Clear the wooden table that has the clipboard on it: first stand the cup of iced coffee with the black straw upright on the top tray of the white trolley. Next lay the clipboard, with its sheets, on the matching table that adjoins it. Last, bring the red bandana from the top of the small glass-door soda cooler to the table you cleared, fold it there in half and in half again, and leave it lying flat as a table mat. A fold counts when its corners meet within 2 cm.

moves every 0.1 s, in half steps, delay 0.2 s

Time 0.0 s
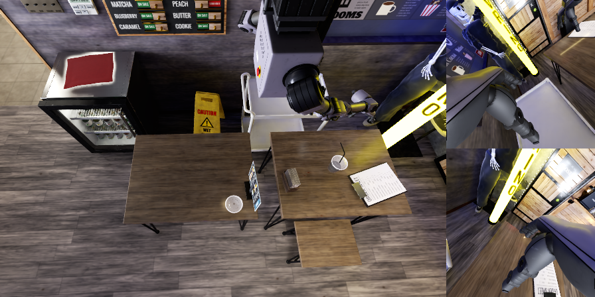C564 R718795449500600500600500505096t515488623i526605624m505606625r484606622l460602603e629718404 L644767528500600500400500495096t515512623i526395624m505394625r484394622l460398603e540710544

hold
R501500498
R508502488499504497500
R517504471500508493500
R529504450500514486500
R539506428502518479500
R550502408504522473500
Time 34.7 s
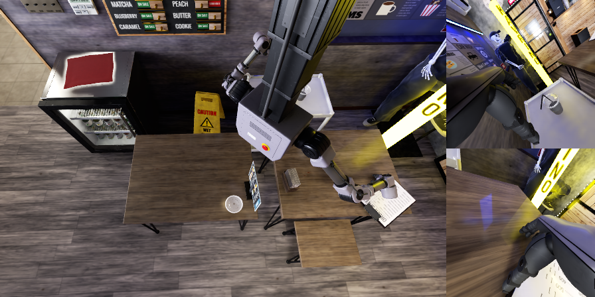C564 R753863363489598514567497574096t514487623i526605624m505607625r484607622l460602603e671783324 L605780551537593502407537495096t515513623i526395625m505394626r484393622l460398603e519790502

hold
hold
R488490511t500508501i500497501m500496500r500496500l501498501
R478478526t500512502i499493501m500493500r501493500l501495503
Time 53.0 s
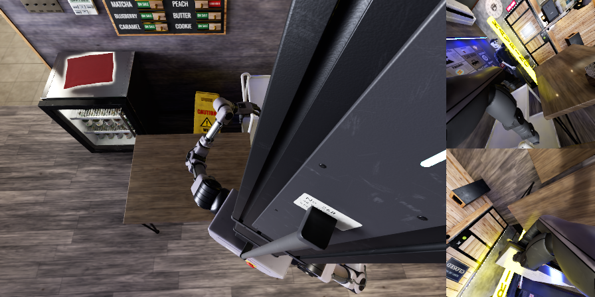C564 R720768314589486544512599506001t515534624i521549625m505551625r489552621l471551608e647791231 L542780432536593509410537478096t515513623i526395625m505394626r484393622l460398603e467790368

Rl498499500 B480558505
Rl499498500 B478561506
Rl499499500 B478562506
Rl499498499 B477565506
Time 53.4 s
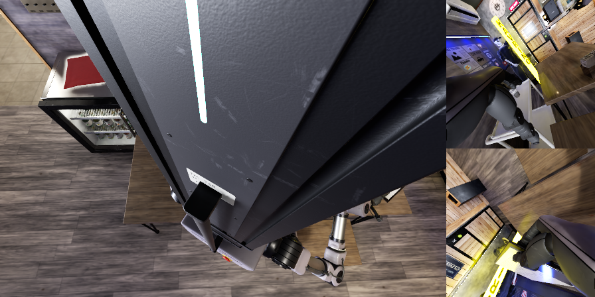C564 R695768322588486546512599506001t515534624i521550625m505551625r489552621l471552609e623790238 L515780437536593510410537476096t515513623i526395625m505394626r484393622l460398603e441790372

Rl499498499 B477567506
Rl498499500 B476569506
Rl498499500 B475571506
Ri498480490l498499500 B475571507
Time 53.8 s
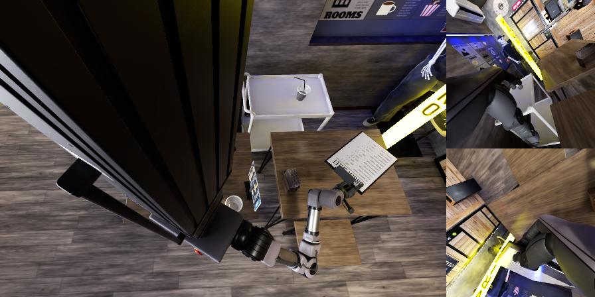C564 R665768330587486547512599507001t515534624i521550625m505551625r489552621l471552609e594790246 L483780443536593510411537475096t515513623i526395625m505394626r484393622l460398603e410790376

Rl498498499 B474574507
Rl498498499 B474575507
Rl498499500 B474574507
Rt510545473l498500500 B474576507
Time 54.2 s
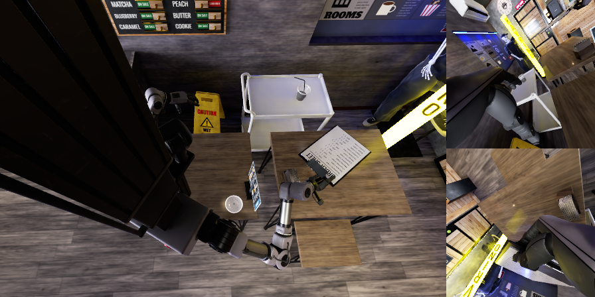C564 R632768339586487549512599507001t515534624i521550625m505551625r489552621l471551608e564791253 L448780448536593511411537473096t515513623i526395625m505394626r484393622l460398603e377790380

Rl498499500 B474576507
Rt510545472r500494497l498499500 B473576507
Rt510545473l498499500 B473576507
Rt510545472l498499500 B473576507
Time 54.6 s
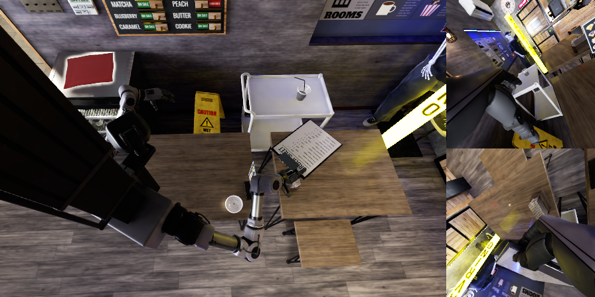C564 R599768348585486551512599507001t515534624i521550625m505551625r489552621l471552609e532790260 L413780453535593512412537471096t515513623i526395625m505394626r484393622l460398603e343790383

Rl498498499 B474575507
Rl498498499 B475573506
Rt510545473i498481491l498499500 B475573506
Rl498500500 B475571506
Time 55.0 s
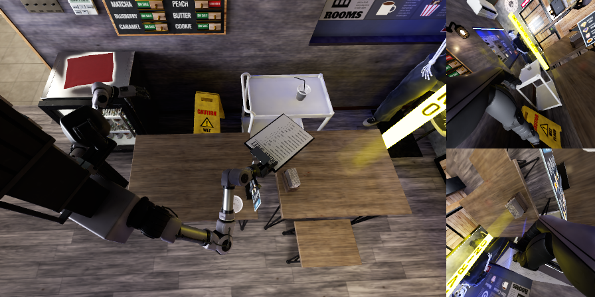C564 R565768355584486552512599507001t515534624i521550625m505551625r489552621l471552608e500790267 L377780457535593513413537469096t515513623i526395625m505394626r484393622l460398603e308790386

Rt510545472m500489494l498500500 B475569507
Rr500494497l498499500 B476568507
Rl498499500 B477567506
Rl498499500 B478564506
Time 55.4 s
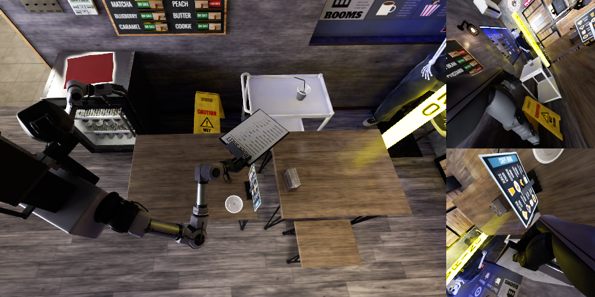C564 R533768362583486554511599507001t515535624i521550625m505551625r489552621l471552608e470790272 L343780460535593513413537468096t515513623i526395625m505394626r484393622l460398603e276790388

Rl498499500 B479561506
Rr500495497l498499500 B479560506
Rl498499500 B480557505
Rl498498500 B481555505
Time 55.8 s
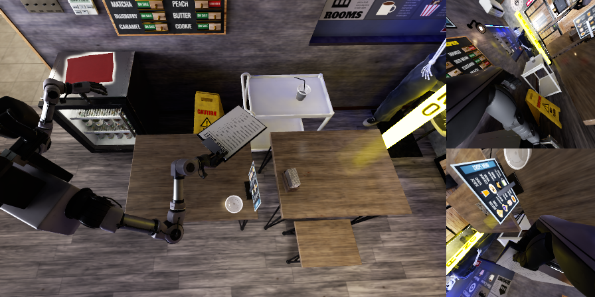C564 R505768368582486555511599508001t515535624i521550626m505551625r489553621l471552609e443790277 L314780463535593514414537466096t515513623i526395625m505394626r484393622l460398603e247790389

Rr500495498l498498499 B482552504
Rl498498499 B483549504
Rl498498499 B484546504
Rl498500500 B486541504
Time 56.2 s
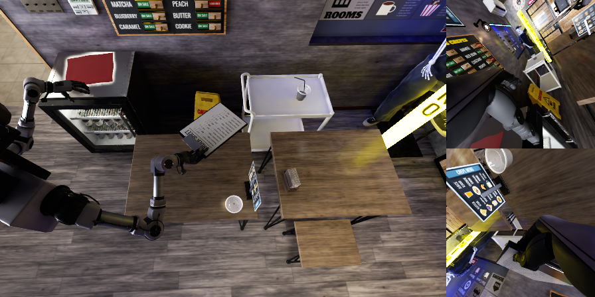C564 R481768372582486556511599508001t515535624i521550626m505551625r489553621l471552608e421790280 L289780464535593514414537465096t515513623i526395625m505394626r484393622l460398603e223790390

Rl498500500 B487538504
Rl498500500 B488534503
Rl498499500 B489530503
Rl498499500 B491527502
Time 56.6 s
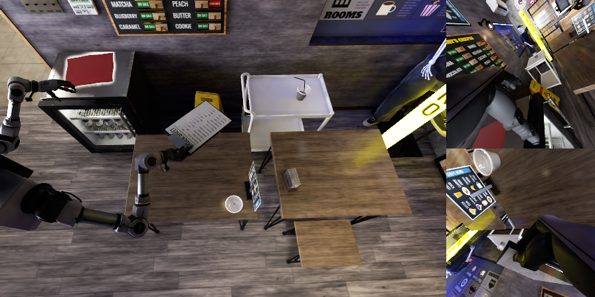C564 R464768375581486557511599508001t515535624i521550626m505552625r489553621l471553608e404790282 L270780465534593515414537464096t515513623i526395625m505394626r484393622l460398603e206790390

Rl498499500 B492523502
Rt511545472l498499500 B493519502
Rl498499500 B495515502
Rl498499500 B497511501
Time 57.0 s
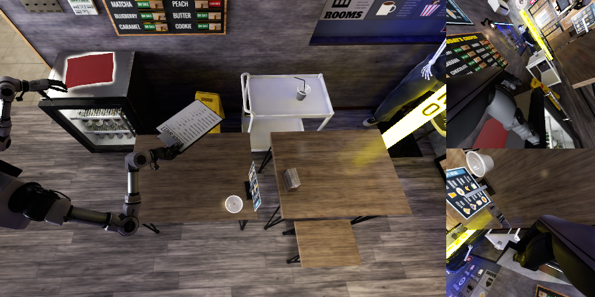C564 R453768377581486558511599508001t515535624i521550626m505552625r489553621l471553608e394790284 L258780466534593515415537464096t515513623i526395625m505394626r484393622l460398603e195790390

Rl498499500 B498507500
Rl498498500
Rl498498499
Rl498498499
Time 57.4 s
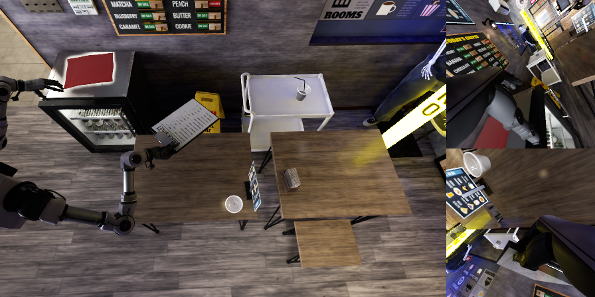C564 R449768377580486558511599508001t515535624i521550626m505552625r489553621l471553609e390790284 L255780466534593515415537464096t515513623i526395625m505394626r484393622l460398603e191790390

Rl498499500
Rl498500500
Rt510545472l498499500
Rl498499500
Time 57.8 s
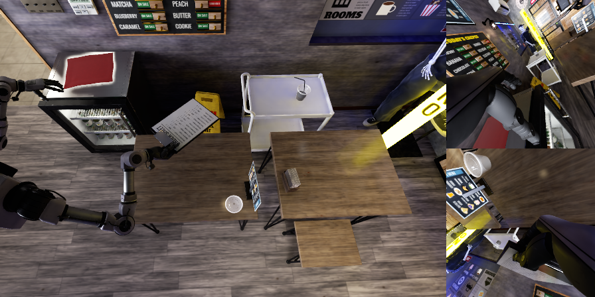C564 R450768377580486558511599508001t515535624i521550626m505552625r489553621l471553608e390790284 L255780466534593515415537464096t515513623i526395625m505394626r484393622l460398603e191790390

Rl498499500
Rl498499500
Rl498499500
Rr500496498l498499500
R496510492l498498499
R488530482502500501500l498498499
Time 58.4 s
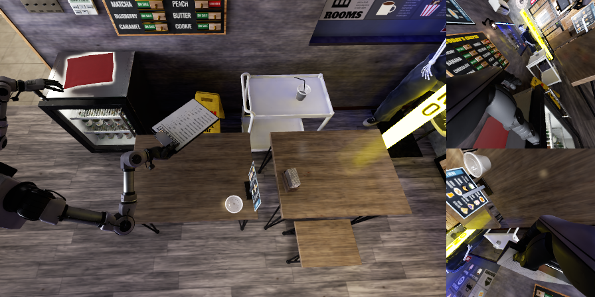C564 R450768377580486558511599508001t515535624i521550626m505552625r489553621l471553608e390790284 L255780466534593515415537464096t515513623i526395625m505394626r484393622l460398603e191790390

R478554468499500504500l498499500
R470576458498500506500l498500500
R468586452498500506500l498500500
R466590450498500506500l498499500
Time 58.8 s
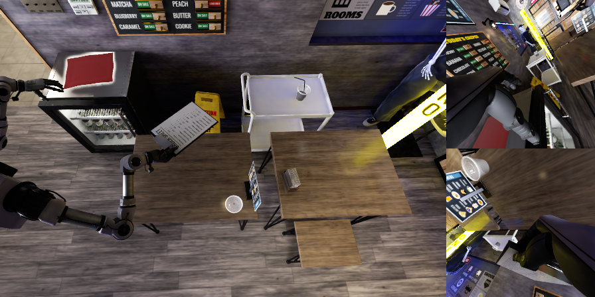C564 R446776372581489558509599507001t515535624i521550626m505552625r489553621l471553608e390787272 L255780466534593515415537464096t515513623i526395625m505394626r484393622l460398603e191790390

R466590450498500506500l498499500
R466590450498500506500l499499500
R466590453498500506500l499498500
R468590454498500506500i498481491l499498500
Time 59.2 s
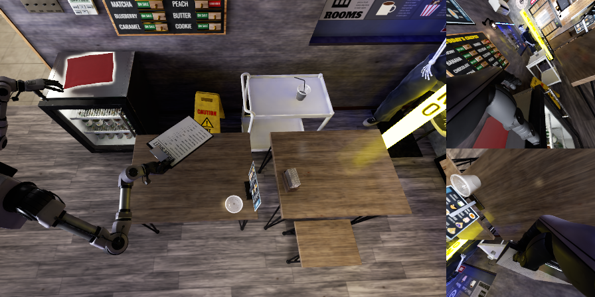C564 R439795362581494558505600504001t515535624i521550626m505552625r489553621l471553608e387783256 L255780466534593515415537464096t515513623i526395625m505394626r484393622l460398603e191790390

R473586462496500507500l499498499
R479580471493500510500l499498499
R485570480494500513500l499498499
R490562486492500516500l499499500
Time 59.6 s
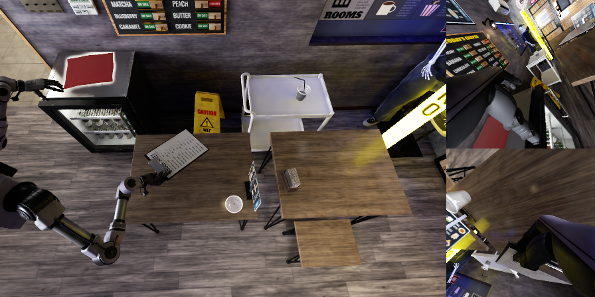C564 R433813353582500558500600500001t515535624i521550626m505552625r489553621l471553608e376789250 L255780466534593515415537464096t515513623i526395625m505394626r484393622l460398603e191790390

R494554491490500518500l499499500
R498552496489500519500l499499500
R499554497489500519500l499498499
R502554501488500518500l499498499
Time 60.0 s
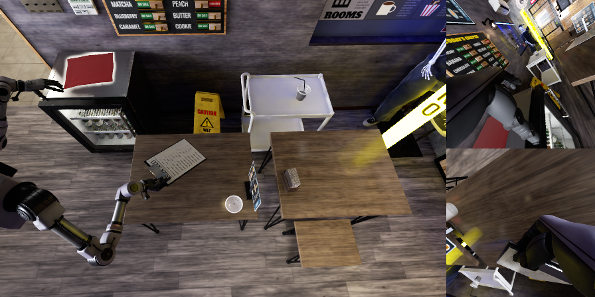C564 R431827350581514557489599492001t515535624i521550626m505552625r489553621l471553608e372794251 L255780466534593515415537464096t515513623i526395625m505394626r484393622l460398603e191790390

R502554501488500518500l499499500
R501554503489500519500l499500500
R501550503492500516500l499499500
R500546500495500511500l499498499
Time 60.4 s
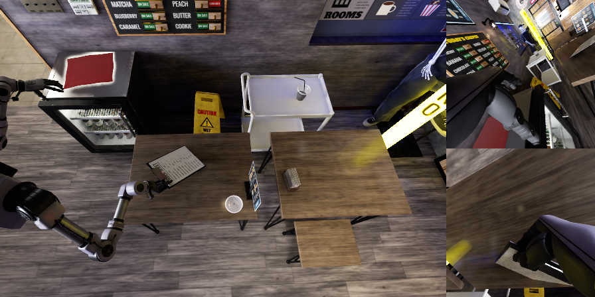C564 R431839350578530555476595483001t515535624i521550626m505552625r489553621l471553608e370799257 L255780466534593515415537464096t515513623i526395625m505394626r484393622l460398603e191790390

R500540500l499497499
R500536500i498479490m500487494l499497499
R500536500t509543473l499497499
R500536500
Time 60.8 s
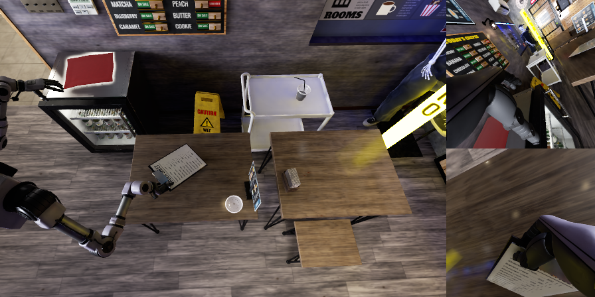C564 R431848350576537554470593479000t516536623i521551626m505552625r489554621l470555608e366803261 L255780466534593515415537464096t515513623i526395625m505394626r484393622l460398603e191790390

R500532500499502502500
R500524500
R499516502501500503500
hold
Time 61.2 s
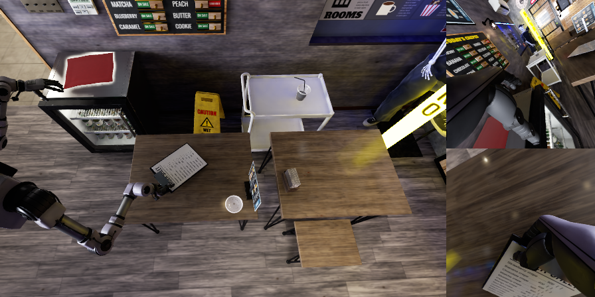C564 R431855350576537553470593479000t516537623i521552626m505552626r489554621l470555609e362806263 L255780466534593515415537464096t515513623i526395625m505394626r484393622l460398603e191790390

R501502498499500504500
hold
R500500500
Rt508542475i498479490r500496498 Lt500499500r500501500
